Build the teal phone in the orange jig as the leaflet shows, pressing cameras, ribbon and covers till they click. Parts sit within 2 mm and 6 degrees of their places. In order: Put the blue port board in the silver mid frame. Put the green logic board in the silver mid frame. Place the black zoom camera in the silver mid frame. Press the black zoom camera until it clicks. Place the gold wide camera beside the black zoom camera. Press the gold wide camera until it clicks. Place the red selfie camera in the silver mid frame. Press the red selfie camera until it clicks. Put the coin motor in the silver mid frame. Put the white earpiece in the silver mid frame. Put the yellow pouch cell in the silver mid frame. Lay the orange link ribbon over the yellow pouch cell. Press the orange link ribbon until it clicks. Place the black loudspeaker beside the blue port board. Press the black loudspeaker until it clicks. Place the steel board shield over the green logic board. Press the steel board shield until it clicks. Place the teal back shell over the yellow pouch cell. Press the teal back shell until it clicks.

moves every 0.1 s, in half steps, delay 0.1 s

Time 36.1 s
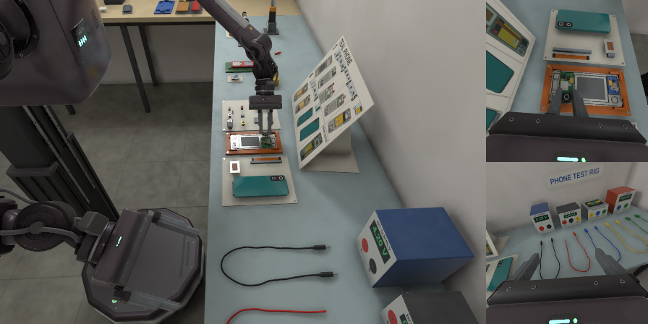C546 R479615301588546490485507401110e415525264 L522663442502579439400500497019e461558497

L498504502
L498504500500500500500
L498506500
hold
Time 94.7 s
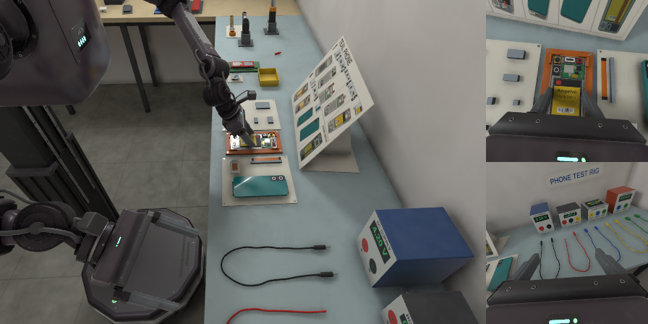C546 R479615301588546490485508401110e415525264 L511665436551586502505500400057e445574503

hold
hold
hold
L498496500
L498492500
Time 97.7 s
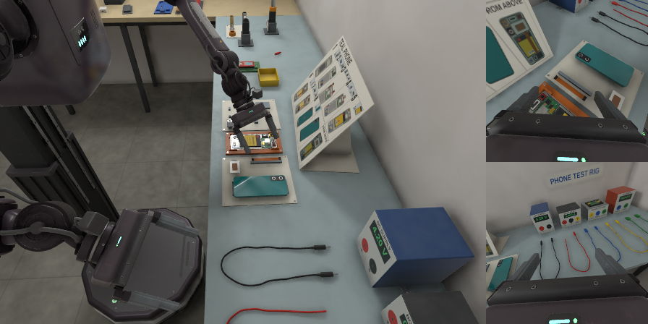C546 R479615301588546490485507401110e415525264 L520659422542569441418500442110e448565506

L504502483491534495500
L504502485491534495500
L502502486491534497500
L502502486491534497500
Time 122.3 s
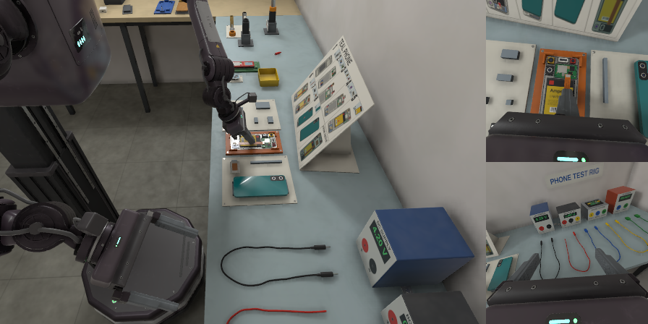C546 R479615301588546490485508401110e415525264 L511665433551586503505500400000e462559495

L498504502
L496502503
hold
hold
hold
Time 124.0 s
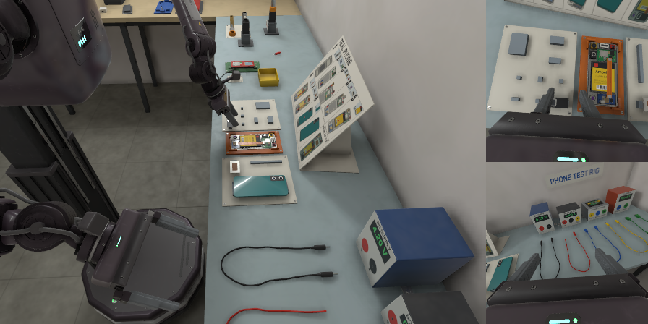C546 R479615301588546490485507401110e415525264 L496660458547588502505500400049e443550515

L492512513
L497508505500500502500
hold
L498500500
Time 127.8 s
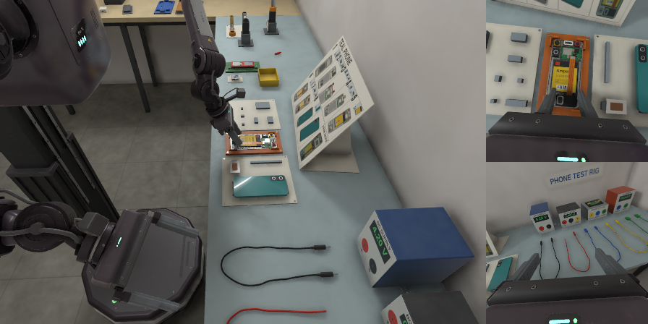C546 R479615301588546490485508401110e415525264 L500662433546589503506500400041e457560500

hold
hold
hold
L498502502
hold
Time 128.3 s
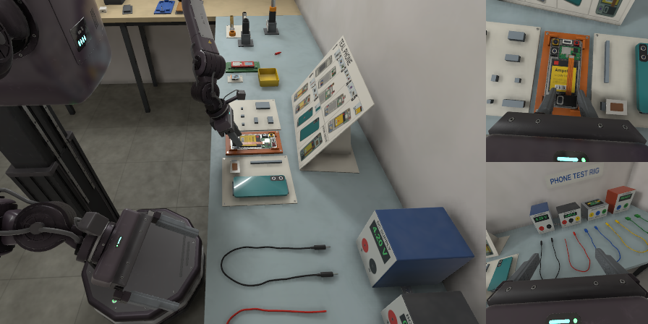C546 R479615301588546490485508401110e415525264 L500663433546589503506500400041e458560499

L498504502
L498506500
hold
L498502502
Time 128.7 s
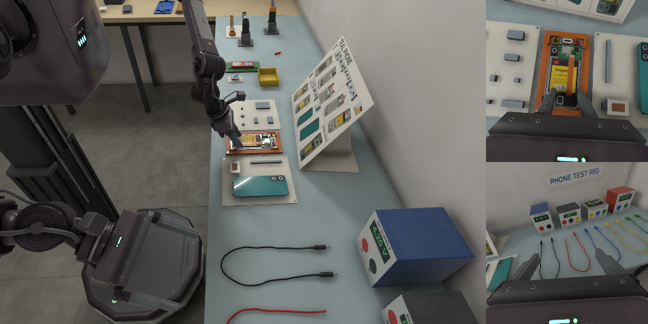C546 R479615301588546490485508401110e415525264 L500664433546589503506500400041e458561499

L498502502
hold
hold
hold
L498500502500500500505
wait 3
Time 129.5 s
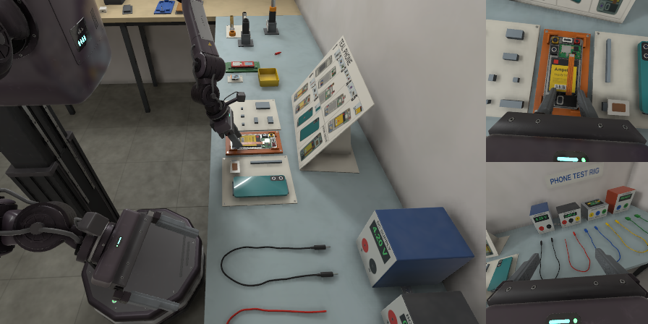C546 R479615301588546490485508401110e415525264 L500665433546589503506500400041e458561499

hold
hold
hold
L498494500
L498488500
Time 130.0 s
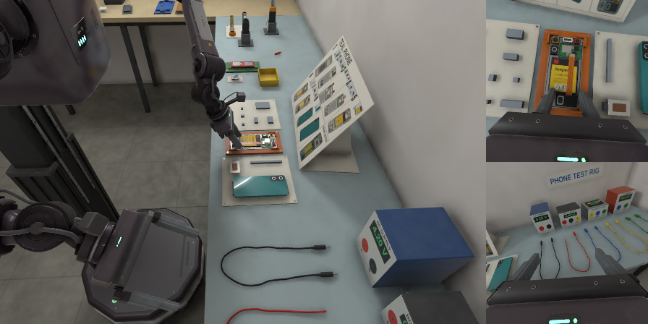C546 R479615301588546490485508401110e415525264 L500665433546589503506500400046e458561499

L498490502
L498494502
hold
hold
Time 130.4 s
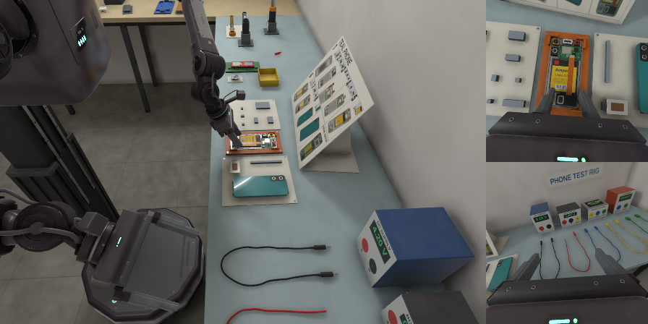C546 R479615301588546490485508401110e415525264 L500663433546589503506500400046e458561499

hold
L498498500500500500466
hold
hold
hold
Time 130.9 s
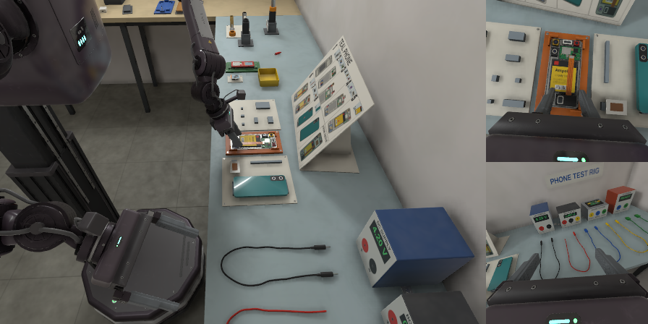C546 R479615301588546490485508401110e415525264 L500663433546589503506500400046e458561499

hold
hold
hold
L498500502
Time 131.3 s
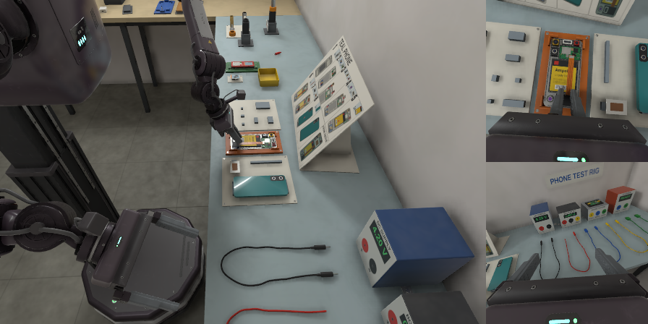C546 R479615301588546490485508401110e415525264 L500663433546589503506500400012e458561499

L494502501
L488506502
L488512500
L494518501
L496522501
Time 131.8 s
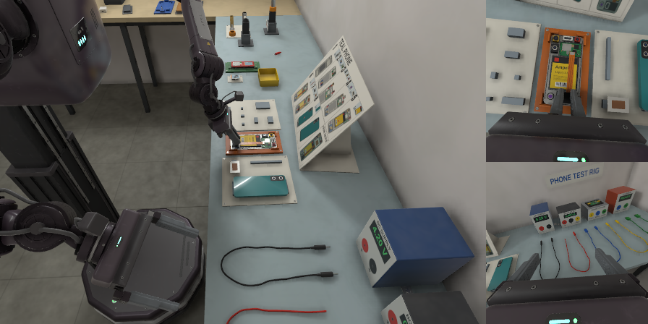C546 R479615301588546490485508401110e415525264 L498664433546589503506500400012e458561499

L496528503
L496532503
hold
L496522501
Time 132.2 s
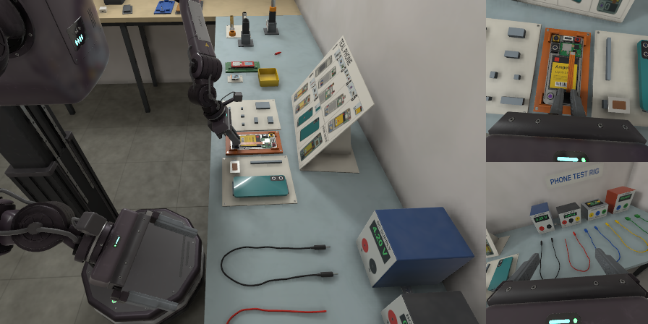C546 R479615301589545490485508401110e415525264 L498665433547588503506500400012e458561499

L496508501
L496502501
L496502501
hold
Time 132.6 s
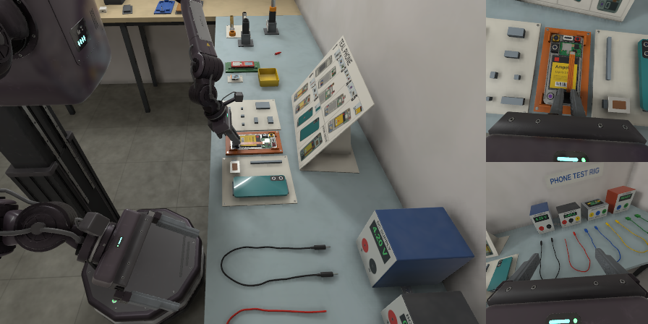C546 R480615301588546490485508401110e415525264 L498665433546589503506501400012e458562499

hold
hold
L496494501498500500540
L497484496498500500540
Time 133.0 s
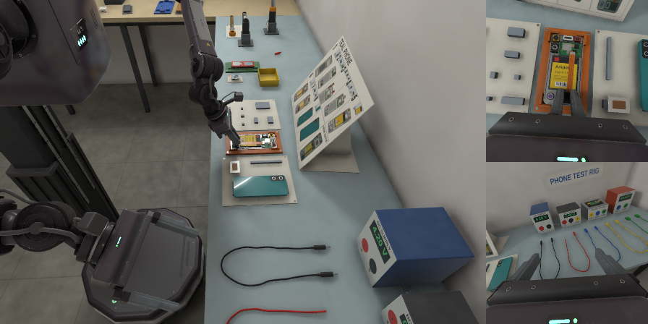C546 R479615301588546490485507401110e415525264 L498664433546589503506500400012e458561499

L499476482500500498540
L498476462500500498540
L498482436499502496540
L500488417501502496531e534534434
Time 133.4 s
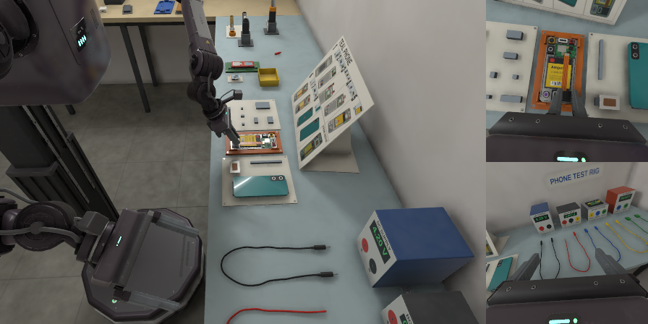C546 R479615301588546490485507401110e415525264 L498660429547588502506500400024e459562497

L497498413501500496500e533540424
L498504421499500496500
L498512444499500496500
L497516466
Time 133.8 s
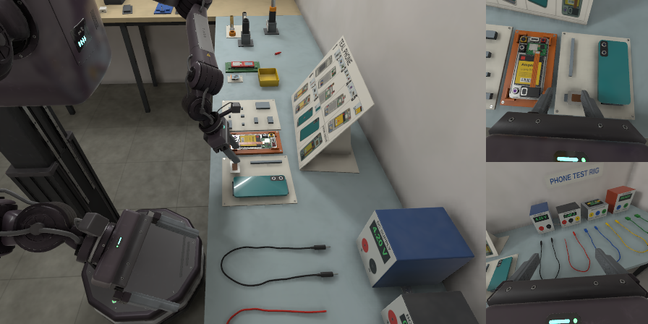C546 R479615301588546490485508401110e415525264 L498660410549587502505500400055e465570483

L496514484
L497508496
L500504502
hold
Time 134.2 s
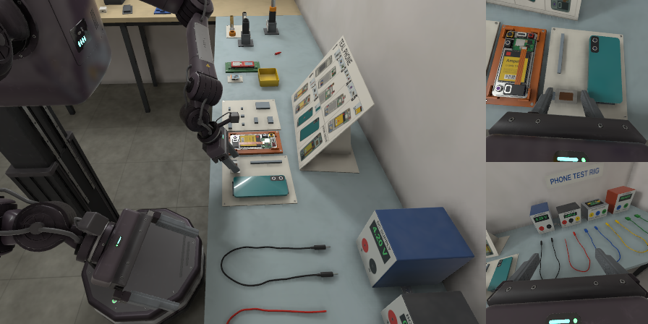C546 R479615301588546490485507401110e415525264 L498663405550586502505500400055e466573478

hold
hold
L498502500508502499500
L498504500514502500500
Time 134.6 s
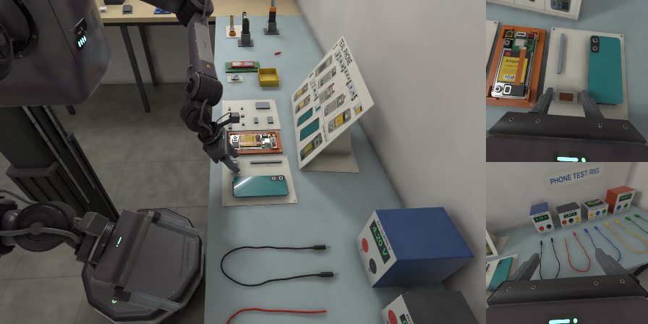C546 R479615301588546490485508401110e415525264 L498663405550586503505501400055e466573478

L498506500510500500500
L498508502
L498508500
L498506502
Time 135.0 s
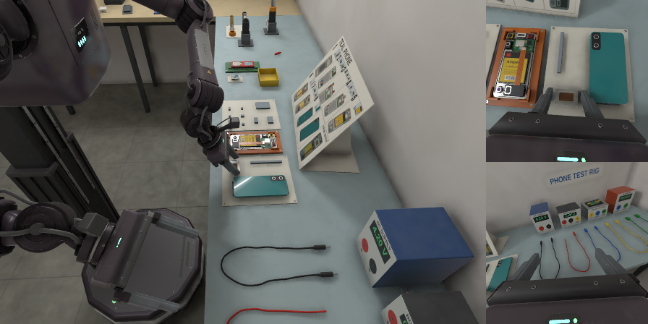C546 R479615301588546490485507401110e415525264 L498665405550586508504507400055e466576474

L498504502
hold
hold
hold
L498498502500500500497
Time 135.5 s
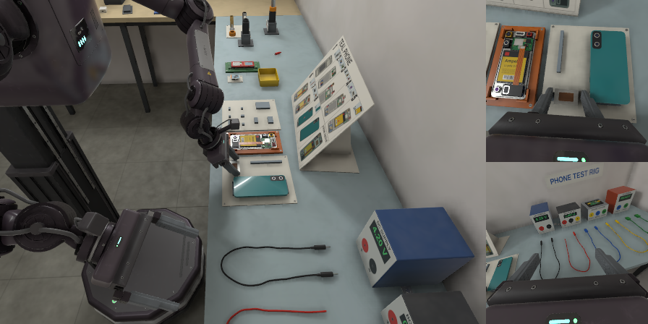C546 R479615301588546490485508401110e415525264 L498666405550586508504507400055e466576473

L498498502500500500496
hold
hold
L498500502500500500497
hold
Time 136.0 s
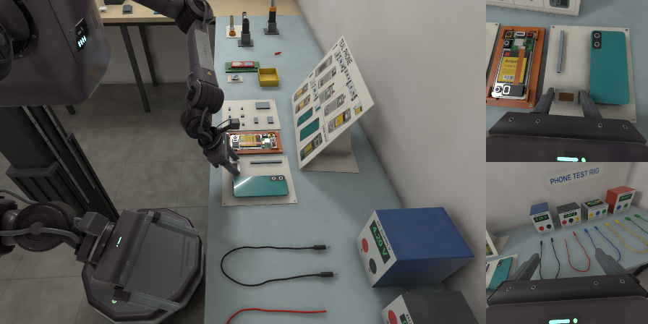C546 R479615301588546490485508401110e415525264 L498666405550586508504507400048e466576473

L498498500500500500497
hold
hold
hold
L498486502
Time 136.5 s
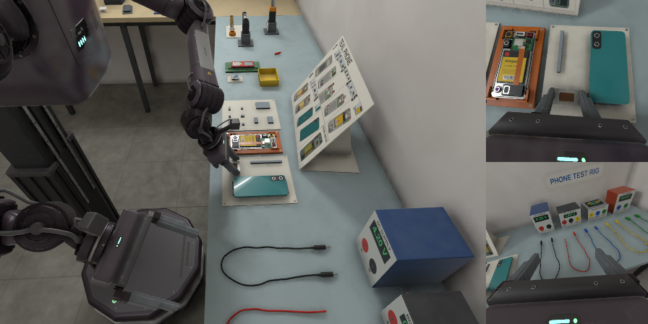C546 R479615301588546490485508401110e415525264 L498666405550586508504507400047e466576473

L501476504
L513474516
L525478533498500498500
L544482552496500499500
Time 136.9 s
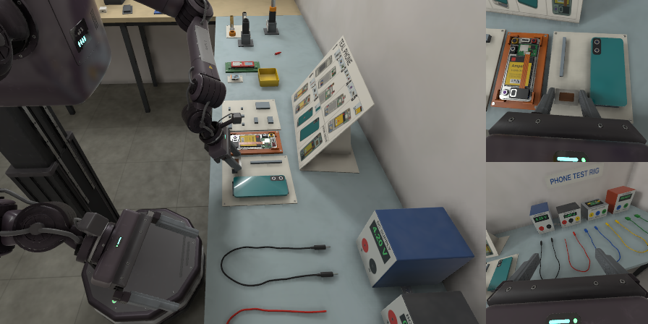C546 R479615301588546490485508401110e415525264 L500661407550586508504507400047e465575475

L557488568494500501500
L564492573494500501500
L563496571
L559502568496500499500
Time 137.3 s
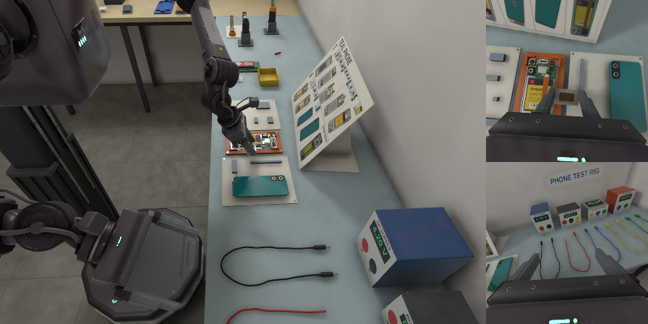C546 R479615301588546490485508401110e415525264 L513659422550586505505503400047e465565487

L552508561496500499500
L537512547496500499500
L525514531
L513512516
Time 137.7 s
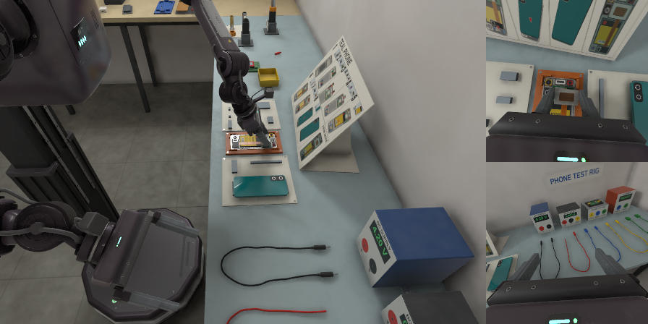C546 R479615301588546490485508401110e415525264 L524661433550586503505500400047e463561493

L503508506
hold
hold
hold
L496500503
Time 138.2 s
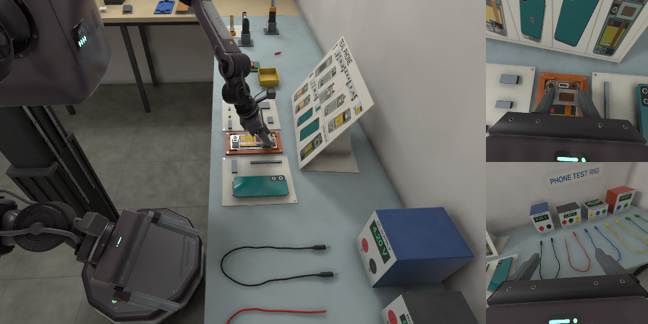C546 R479615301588546490485507401110e415525264 L525663435551586503505500400047e463561493

L496502503
L498504500
L498506500
hold
L498502502
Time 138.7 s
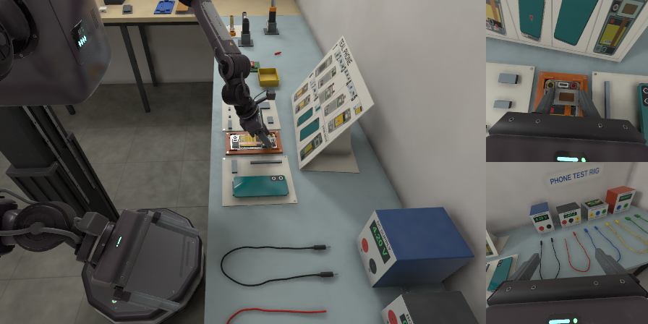C546 R479615301588546490485508401110e415525264 L525664435551586503505500400047e463561493

L498502502
hold
hold
hold
L498500502500500502505
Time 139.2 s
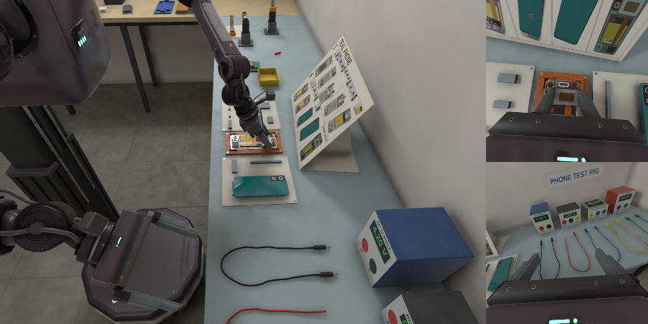C546 R479615301588546490485508401110e415525264 L525665435551586503505500400047e463562493

hold
hold
hold
hold
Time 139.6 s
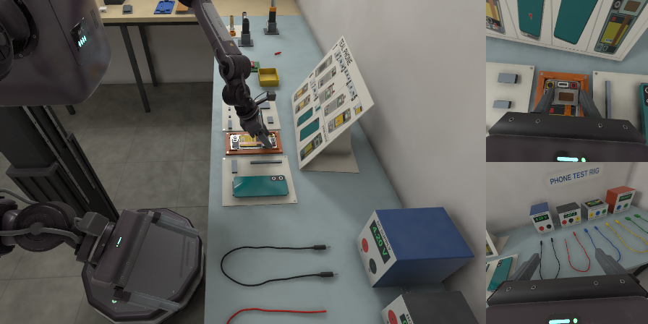C546 R479615301588546490485508401110e415525264 L525665434550587503504500400052e463562493

hold
hold
L499494504
L499490504
L498490502
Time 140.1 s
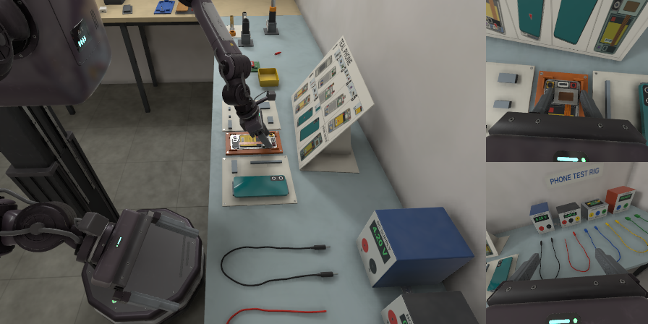C546 R479615301588546490485508401110e415525264 L525664435550587503505501400052e463562493

L498492498498500498500
hold
hold
hold
L500500502500500500466
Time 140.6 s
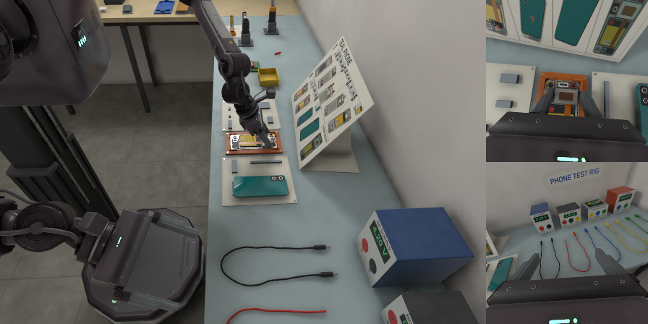C546 R479615301588546490485508401110e415525264 L525663435550586502505500400052e462561494

hold
L498498500
hold
hold
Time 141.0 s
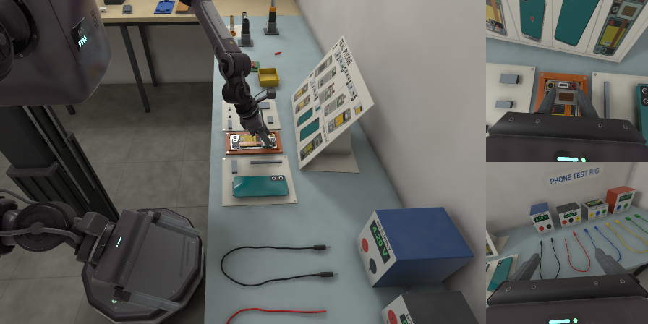C546 R479615301588546490485507401110e415525264 L525663435550586502505500400035e463561493

hold
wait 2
L498500502
L498504502
L498512502
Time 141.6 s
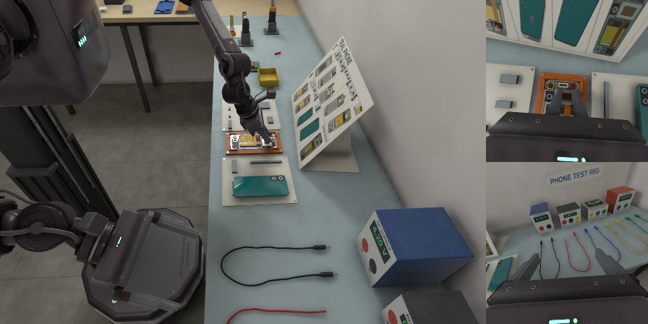C546 R479615301588546490485508401110e415525264 L525663435550586502505500400018e463561493

L498520502
L496524503
L497530505
L497532505
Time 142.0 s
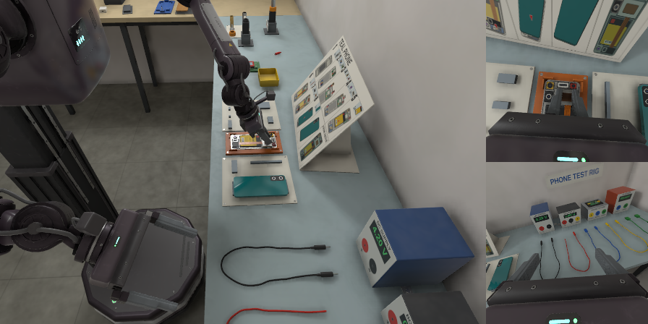C546 R478615301589545490485508401110e415525264 L525664435552586502505500400018e463562493

hold
L497524505
L497510505e504496497
L497502505
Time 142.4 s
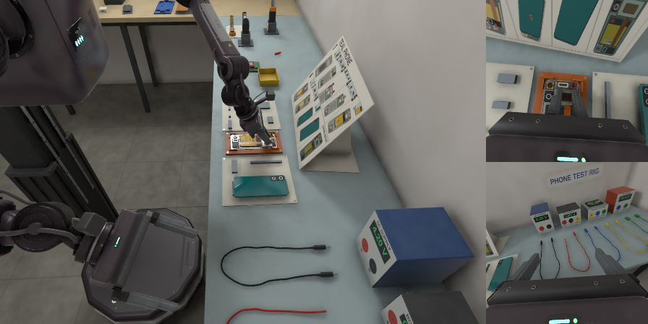C546 R479615301588545490485508401110e415525264 L525664434551586502505500400018e463562492

hold
hold
L496502503
hold
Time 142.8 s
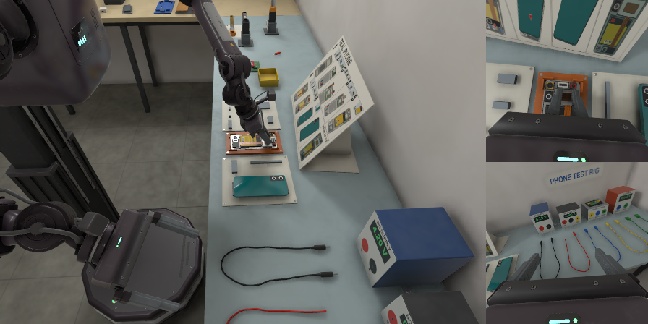C546 R479615301588546490485507401110e415525264 L525664434550586502505500400018e463561493

L496498503500500500540
L496488503500500500540
L497480492500500500540
L494478473500500500540
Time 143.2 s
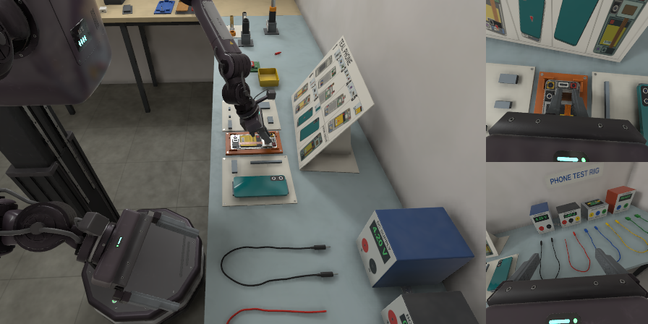C546 R479615301588546490485507401110e415525264 L525663434550586502505500400023e463561493

L488482447500500500540
L486486423500500500539
L484488409
L484490407500500498500
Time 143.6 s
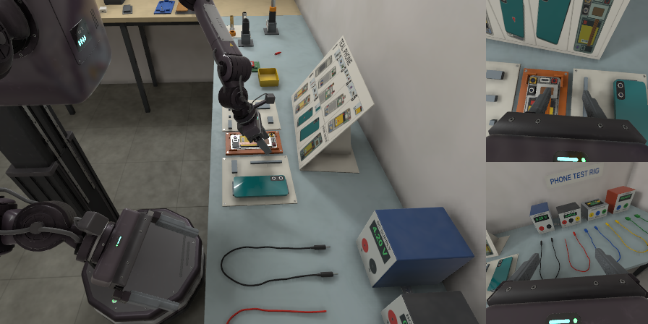C546 R479615301588546490485507401110e415525264 L523659421550586502504500400068e466562487

L484496407
L484498407
L483502412
L485504417500500498500
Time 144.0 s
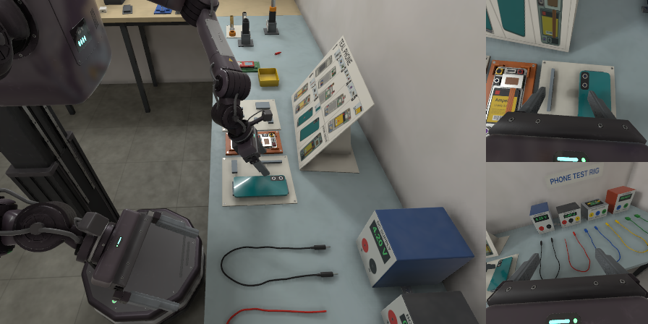C546 R479615301588546490485507401110e415525264 L520659400551586502504500400083e470569472

L488510433
L491512453
L494512473
L497508490
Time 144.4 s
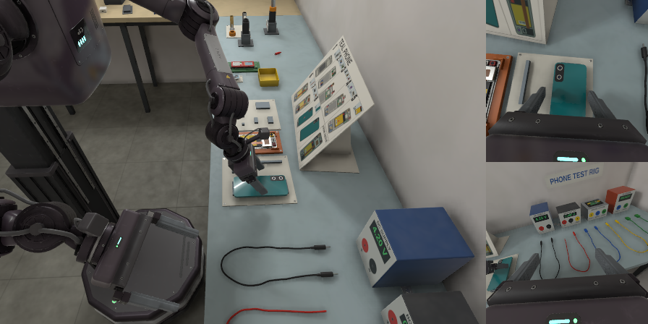C546 R479615301588546490485508401110e415525264 L517661386551586502504500400083e471573458

L496504501
hold
L498500500
hold
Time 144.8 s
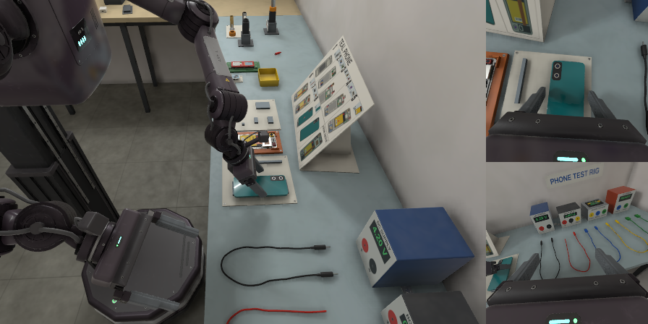C546 R479615301588546490485508401110e415525264 L517662385552586502504500400083e471574457

hold
L498504502
L499510504
L496510503
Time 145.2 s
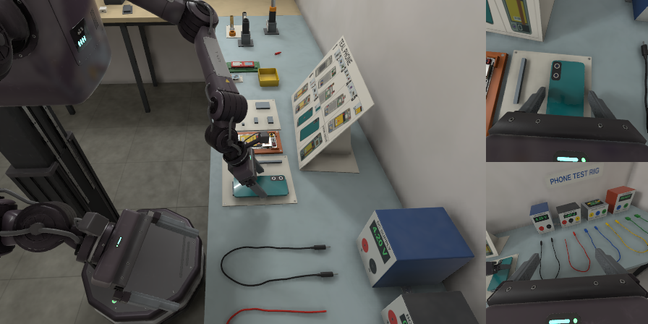C546 R479615301588546490485508401110e415525264 L517663385552586502504500400083e471574456

L496506503
hold
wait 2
L498498500500500500497
hold
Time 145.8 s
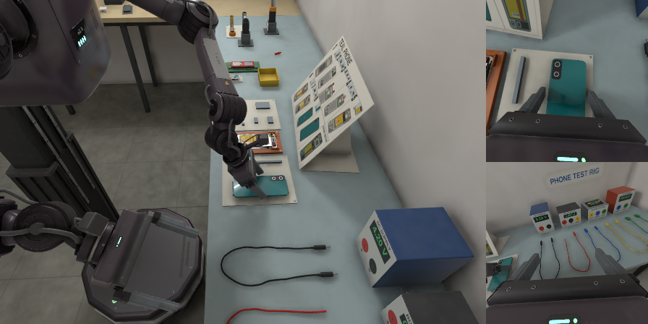C546 R479615301588546490485508401110e415525264 L517665385551586502504500400083e470574456

hold
hold
L498498502500500500497
hold
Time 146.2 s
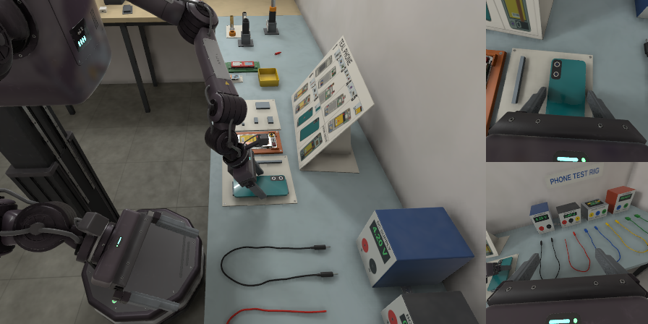C546 R479615301588546490485508401110e415525264 L517665385551586502504500400078e470575456

L498498502500500500497
hold
L498498502500500498497
hold
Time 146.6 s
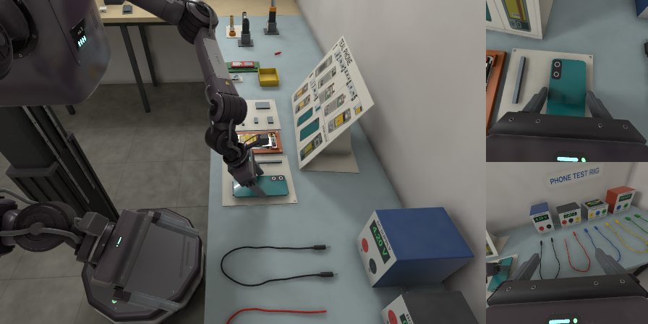C546 R479615301588546490485508401110e415525264 L517664385551586502504500400076e470574456

hold
L498500500500500500496
L498500500500500500508
hold
L498498502
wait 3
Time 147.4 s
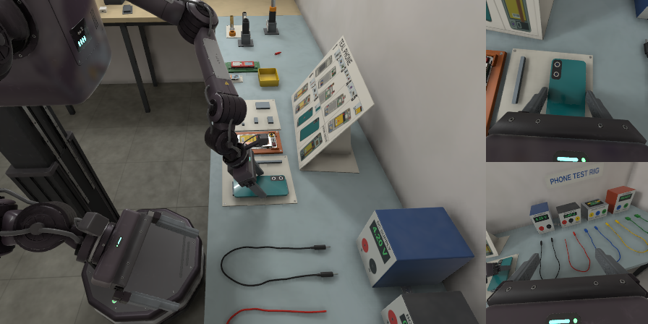C546 R479615301588546490485508401110e415525264 L517664385552586502504500400075e470574456

L498492502
L499484504
L497478523e507488517
L495480545
L493484572
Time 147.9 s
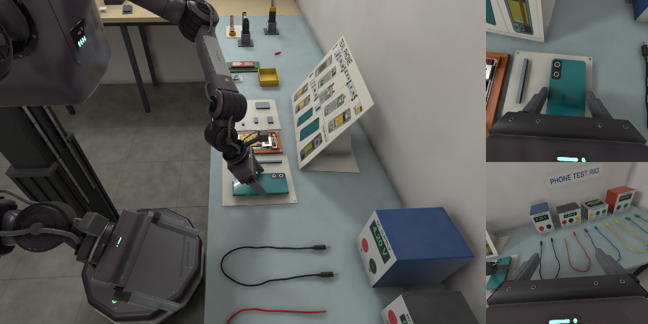C546 R479615301588546490485508401110e415525264 L517662387552585502504500400075e471573458

L491486590
L491490599
L491494599
L490496597
